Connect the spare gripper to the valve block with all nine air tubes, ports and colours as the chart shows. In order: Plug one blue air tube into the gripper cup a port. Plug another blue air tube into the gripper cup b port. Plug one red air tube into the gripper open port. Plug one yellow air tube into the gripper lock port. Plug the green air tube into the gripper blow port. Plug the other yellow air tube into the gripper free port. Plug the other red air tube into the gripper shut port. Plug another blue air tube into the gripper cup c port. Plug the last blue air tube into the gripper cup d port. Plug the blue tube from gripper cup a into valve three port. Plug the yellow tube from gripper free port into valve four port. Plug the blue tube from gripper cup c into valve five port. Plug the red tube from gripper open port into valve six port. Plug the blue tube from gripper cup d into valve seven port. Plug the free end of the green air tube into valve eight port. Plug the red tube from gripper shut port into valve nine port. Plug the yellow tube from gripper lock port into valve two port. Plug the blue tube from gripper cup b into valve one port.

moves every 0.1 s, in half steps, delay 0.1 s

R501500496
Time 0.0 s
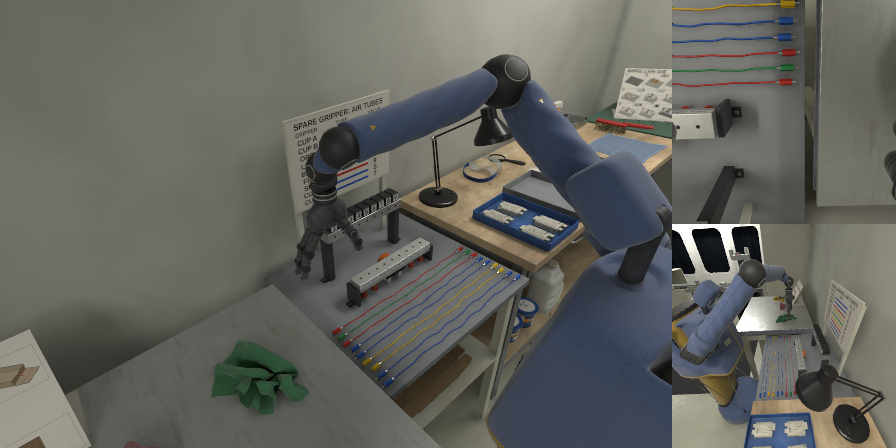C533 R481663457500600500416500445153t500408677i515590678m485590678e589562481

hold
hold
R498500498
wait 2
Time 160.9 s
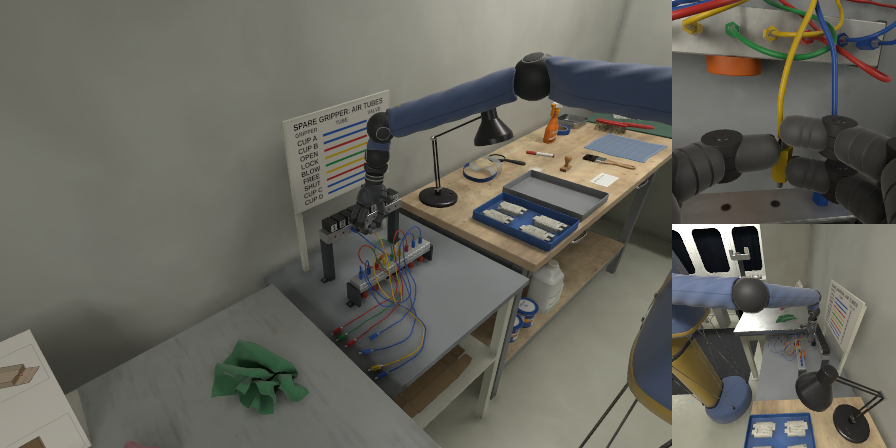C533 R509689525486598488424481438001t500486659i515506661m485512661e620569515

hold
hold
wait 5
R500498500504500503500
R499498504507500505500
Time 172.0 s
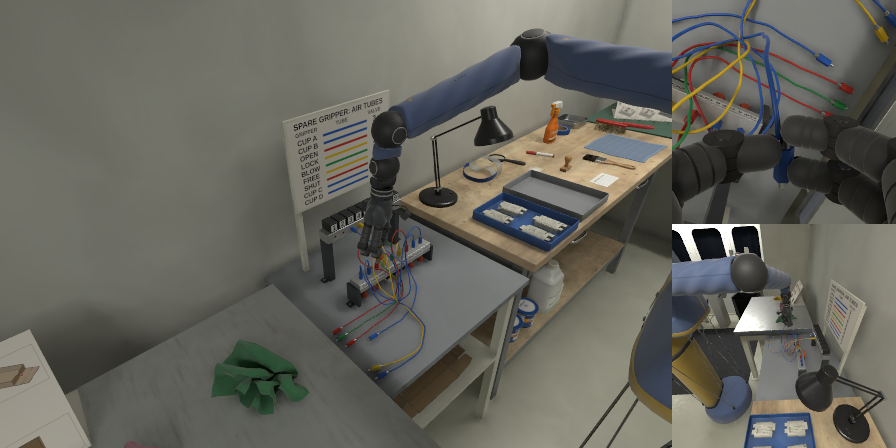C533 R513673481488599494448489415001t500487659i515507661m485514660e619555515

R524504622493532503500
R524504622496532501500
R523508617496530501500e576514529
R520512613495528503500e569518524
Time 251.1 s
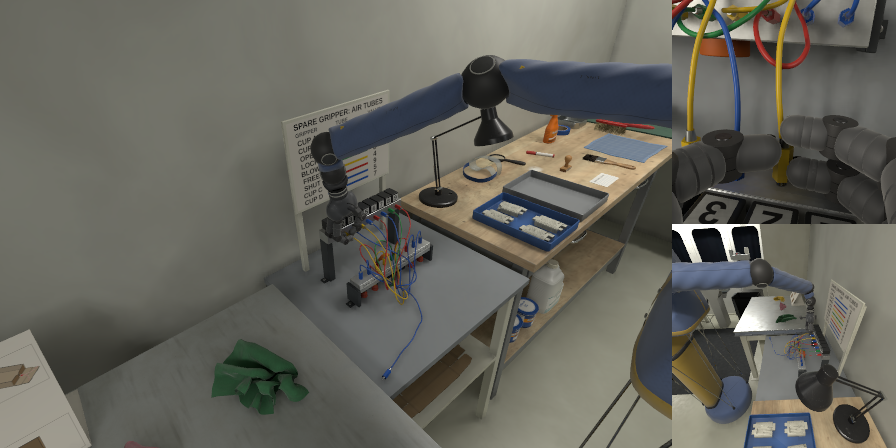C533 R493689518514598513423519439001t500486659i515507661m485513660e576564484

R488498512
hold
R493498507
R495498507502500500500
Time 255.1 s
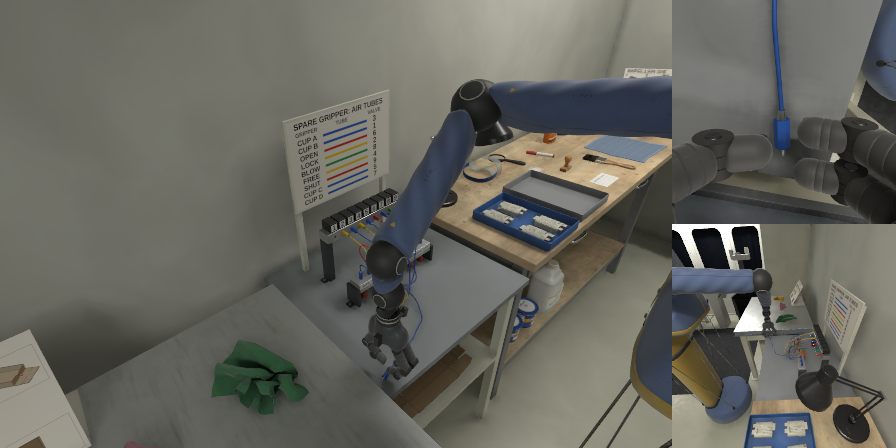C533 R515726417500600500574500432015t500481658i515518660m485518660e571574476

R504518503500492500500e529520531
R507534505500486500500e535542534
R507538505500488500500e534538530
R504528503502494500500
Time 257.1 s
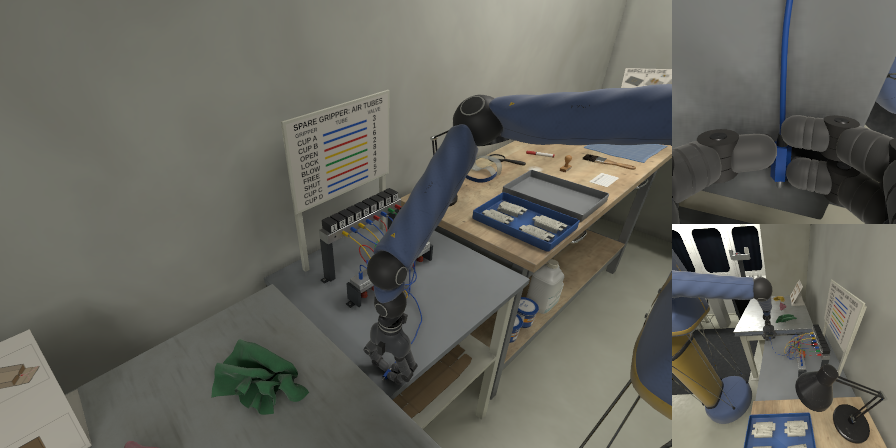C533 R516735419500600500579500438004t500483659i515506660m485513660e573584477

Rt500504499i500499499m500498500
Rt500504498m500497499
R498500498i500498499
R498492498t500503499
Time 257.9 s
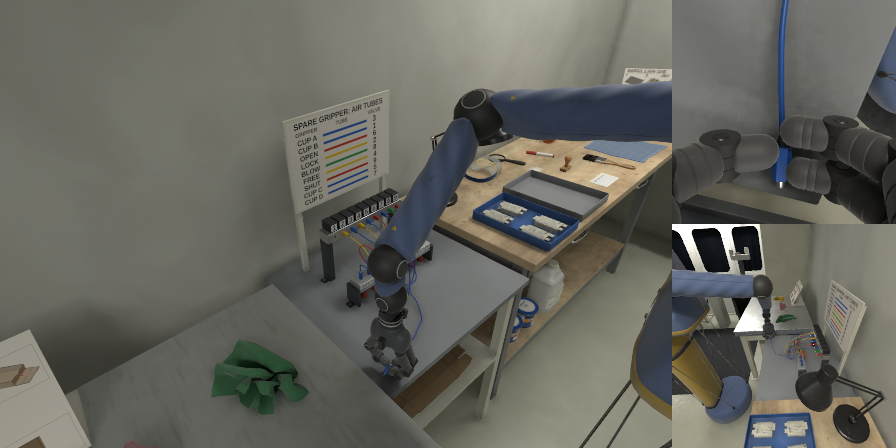C533 R517727419500600500579500438003t500485659i515507660m485513660e574578479

R504456503
R502474500
R500492498
hold
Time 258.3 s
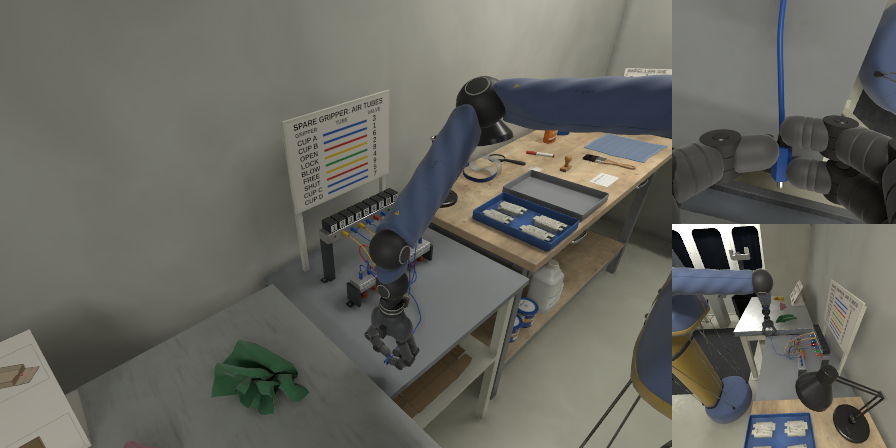C533 R517721420500600500579500438003t500485659i515507660m485513660e575574481

R498502498
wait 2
R501470504500512498500t500505497i500496498m500496498e525472531
R504434513502528498500t500506497i500495498m500495498e534450540
R507404519502540498500t500507496i500494497m500494497e542436550
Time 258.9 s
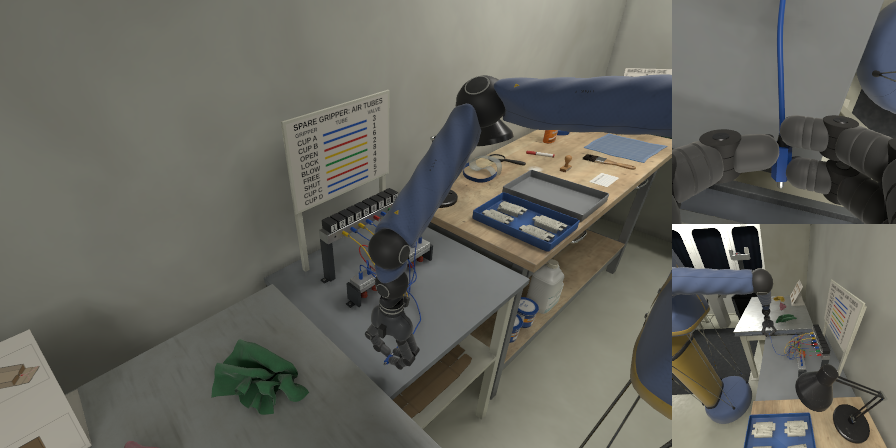C533 R518714421501600501572500431002t500485659i515507660m485513660e576569483

R509392522503546496500t500509495i500493496m500493496
R506384527505552495500t500510495i500492496m500492496
R502386537505556493500t500511493i500491495m500491495
R496400548505556495500t500513493m500489495e550436543
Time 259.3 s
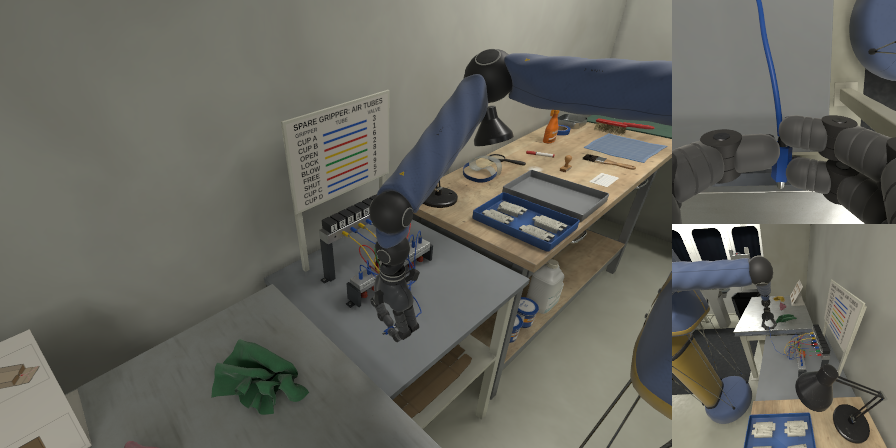C533 R520693427503600502546501411001t500486659i515506660m485513660e582556489

R487416565507558495500t500513492i500490494m500489494e548438539
R477436579507558495500t500514491i500489494m500488494e538428525
R470454594509558495500e538440525
R462472603509556497500e534474526
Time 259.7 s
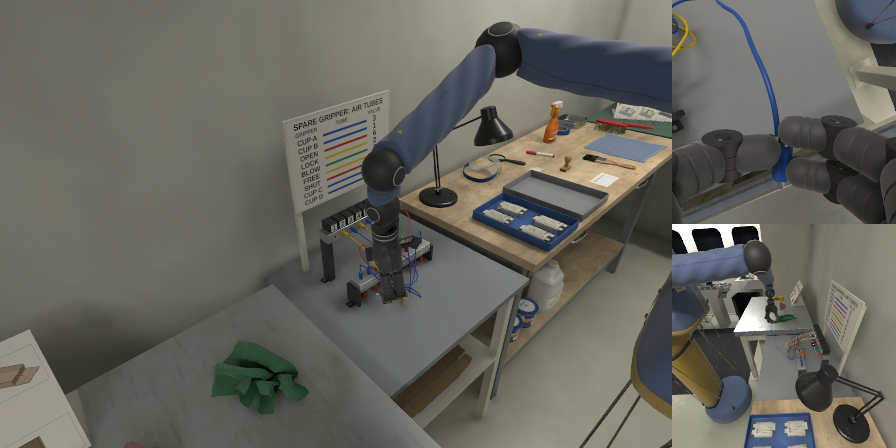C533 R516676442507600505505504400001t500486659i515506660m485512660e586542491

R459490611509554497500e527480521
R456498616511554498500e515478509
R452502618510552500500e512494510
R452504616512550500500e512516514
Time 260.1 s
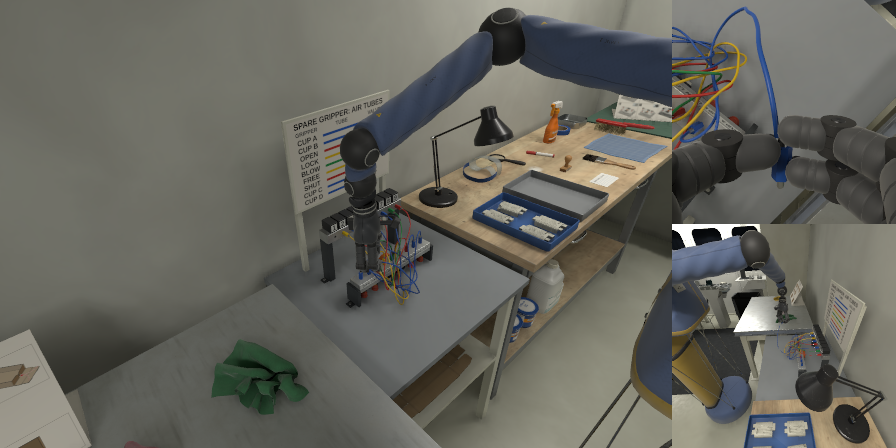C533 R507673467512599507464511407000t500486659i515505660m485512661e585540490

R454506616512550500500e506526511
R454508614512550502500e501530506
R457512608512546502500e492536499
R463526587512534502500
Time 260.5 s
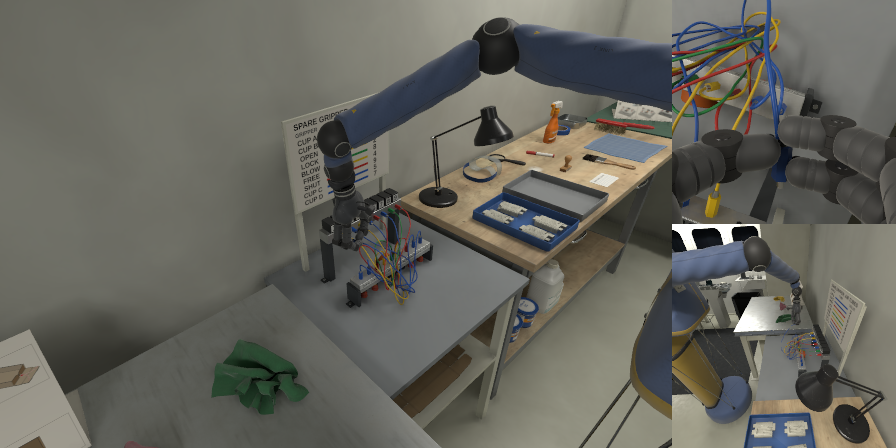C533 R497675493515599508432516429000t500486659i515505660m485512661e579548486

R467540563508522501500
R475550540506510501500
R482550525
R487546516
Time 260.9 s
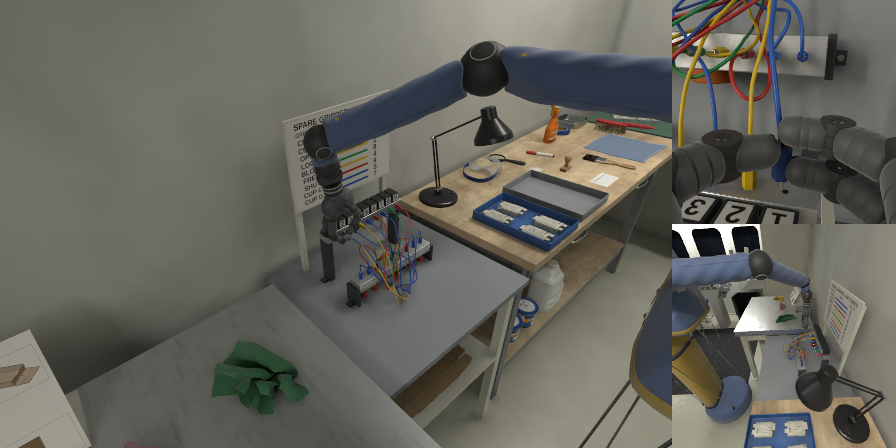C533 R491683506516598509422518440000t500486659i515505660m485512661e573559480

R490536511
R493520505
R496508497
hold
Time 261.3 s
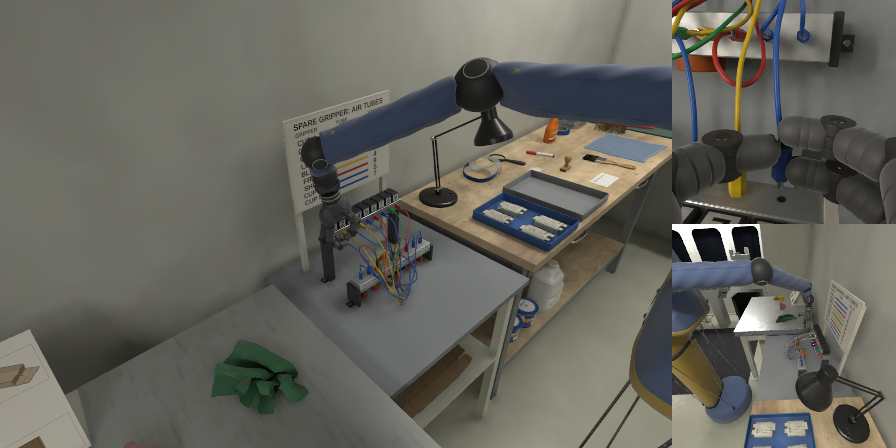C533 R489689509516598510422519440000t500486659i515505660m485512661e571563478

hold
hold
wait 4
R498500500
R497500504
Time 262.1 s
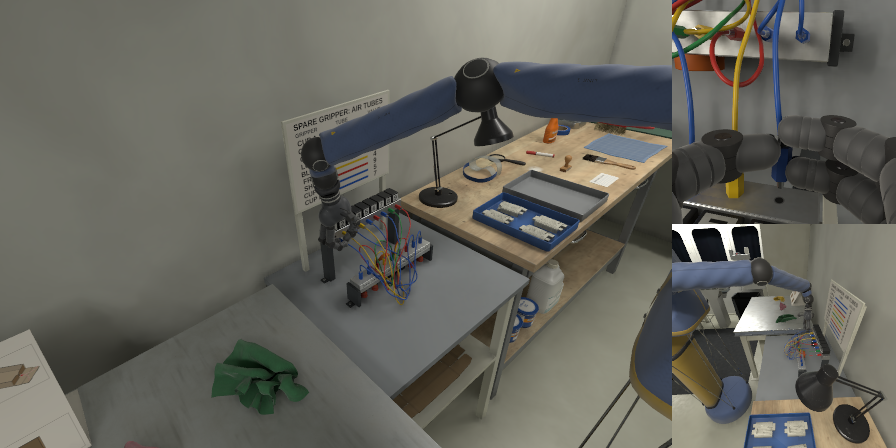C533 R489689509515598510422519440000t500486659i515505660m485512661e571563478

R495500505
R495500503
R496500501
R495500503
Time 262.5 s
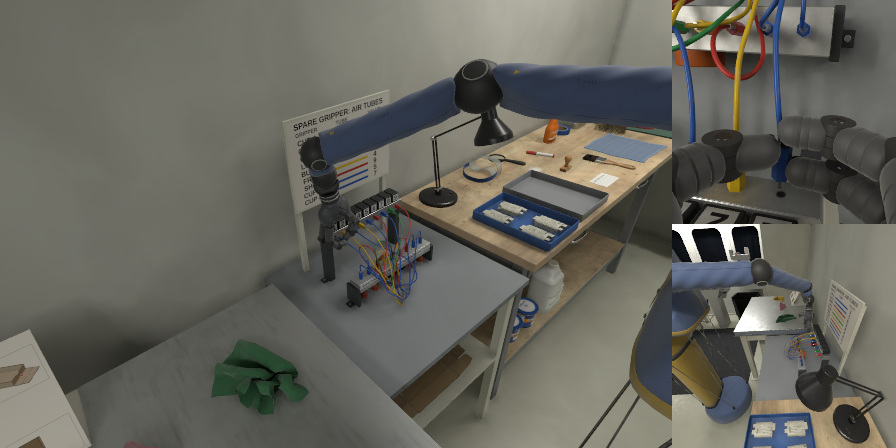C533 R488689510515598510422519440000t500486659i515505660m485512661e570564477

R495500505
R495500505
R493500507
R491500507
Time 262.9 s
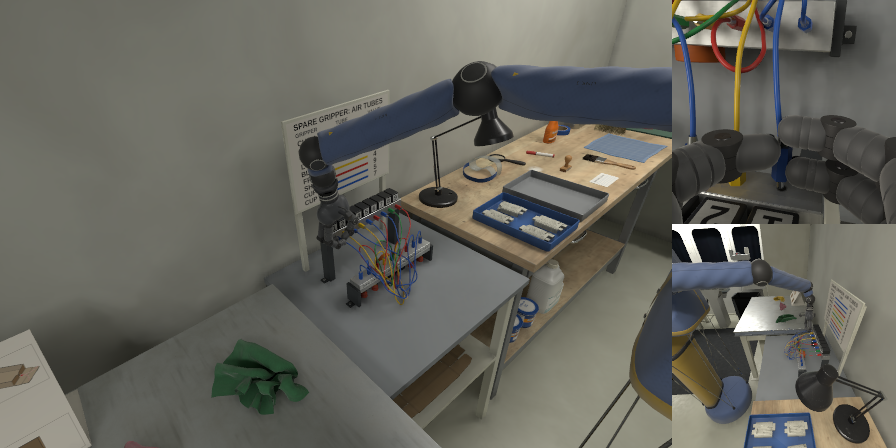C533 R487689511515598510422518440000t500486659i515505660m485513661e569565475

R490500509
R490500511502498500500
R490498512
R490498512
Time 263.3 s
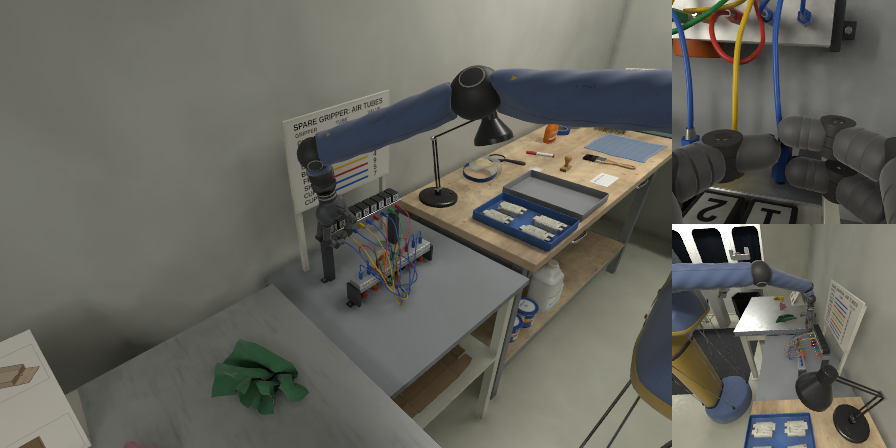C533 R486689512516598511423519439000t500486660i515505660m485512661e568567473

R492500511
hold
hold
R498500502t500513492i500491495m500489494
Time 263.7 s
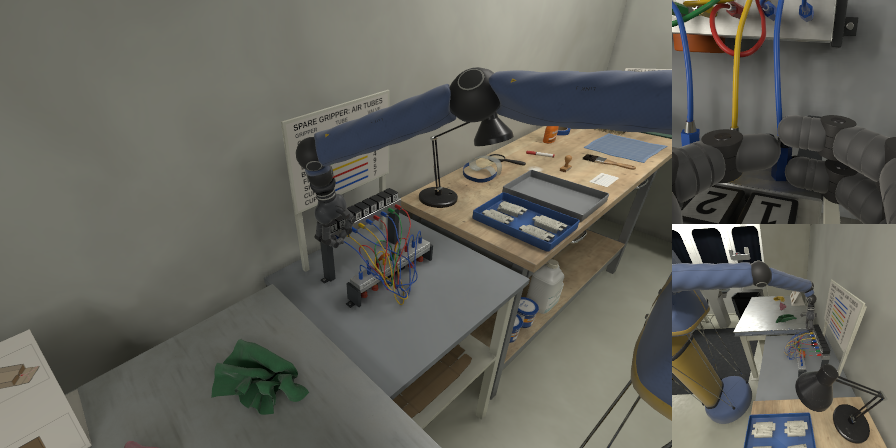C533 R485689513516598511423519439000t500486660i515505660m485512661e567567472

R498502498t500504496i500501497m500497496
R501502496t500494500i500512500m500506499
R499498496t500491499i500513499m500510499
R497484495t500490500i500515500m500510500
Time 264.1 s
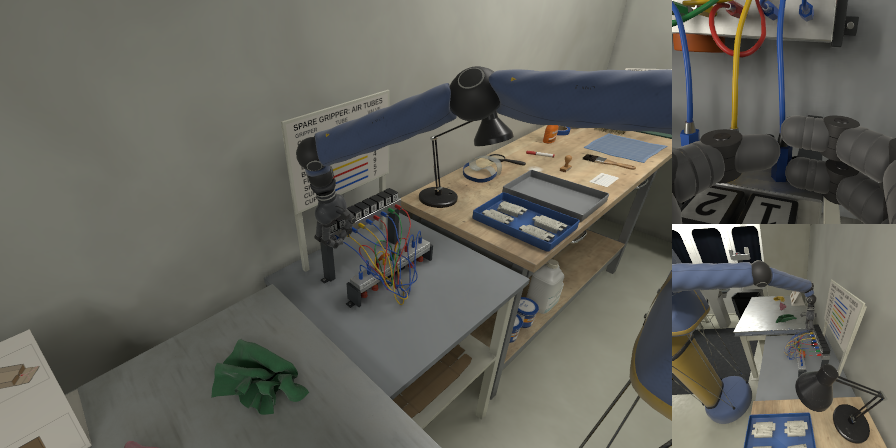C533 R486689513515598511423519439007t500484658i515511659m485514659e568566473

R495466493t500495500i500508501m500509501
R497450493i500504501m500506500e524456526
R507444497
R535452508501500504500m500499500
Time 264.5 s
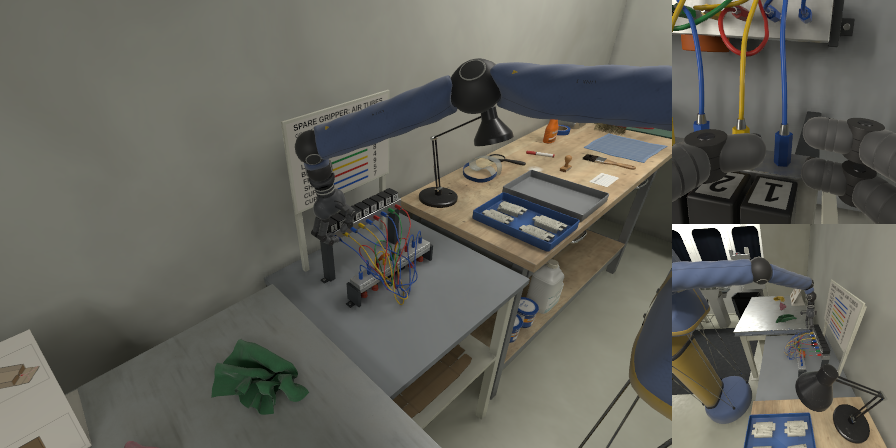C533 R485681512515598511423519439024t500477659i515522660m485524660e569558475

R561462520505500509500m500497500
R582466530506500511500e626424617
R592470530504500511500e636428608
R600470531504498511500e647442606
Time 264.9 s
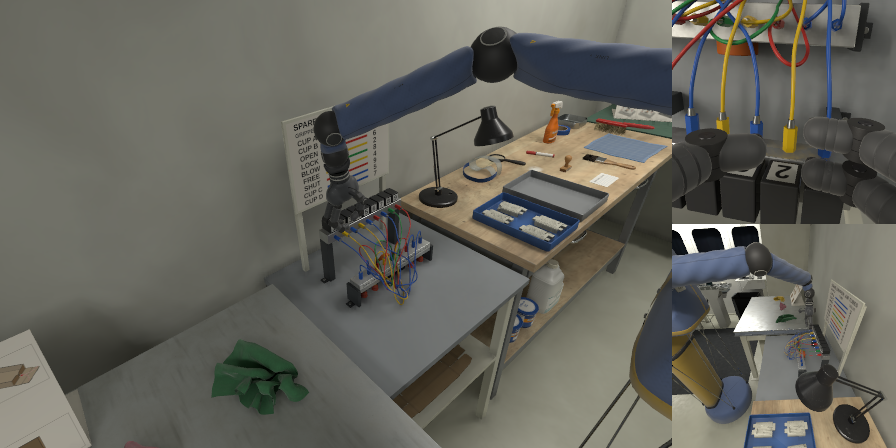C533 R499673518509598516422516440023t500477659i515522660m485522660e591543496

R606470532506498513500e658452599
R610468533506500513500
R610468533506500513500
R608470518508498513500
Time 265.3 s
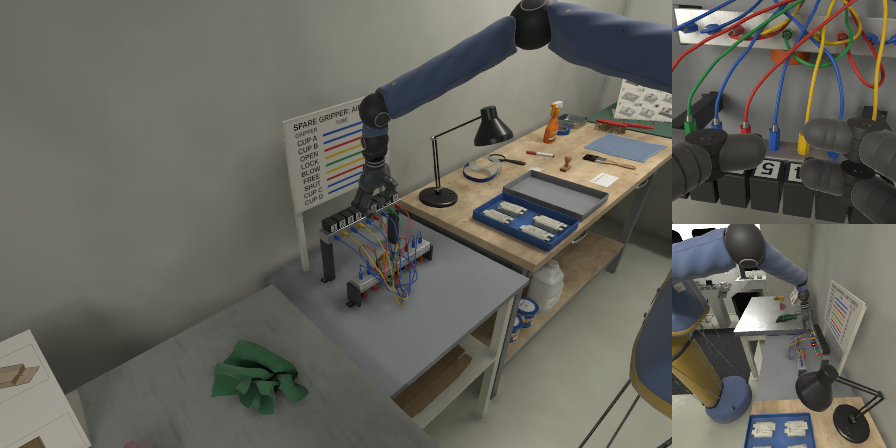C533 R522666526498598521421512440023t500477659i515522660m485522660e621533513

R607470490510498516500e667472556
R591474450509498518500e647476541
R566482412510498516500e609486526
R539488389510498514500e566496515
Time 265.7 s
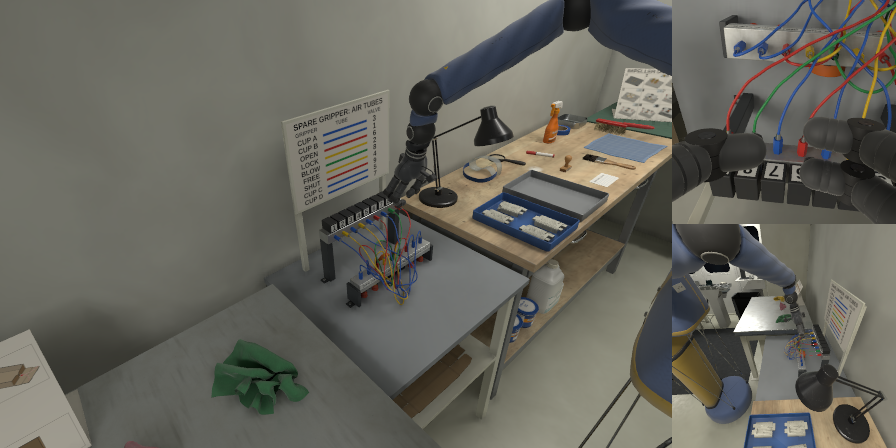C533 R544659521485595528421505439023t500477659i515522660m485522660e645526520

R522492382508498512500e539500511
R514496391506500511500e521502506
R513500409505500509500e517502505
R510500429503498507500
